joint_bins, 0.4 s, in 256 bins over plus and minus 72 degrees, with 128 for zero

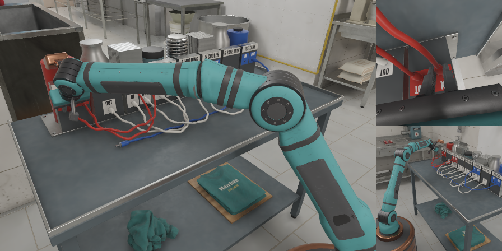R joints -61 30 66 -33 52 51, 629 841 123, 64 27 -72, -39 92 0, 16. Camera -304 639 568, 84 -20 -51, -23 -97 2

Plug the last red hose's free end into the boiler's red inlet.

129 130 125 129 129 126 0
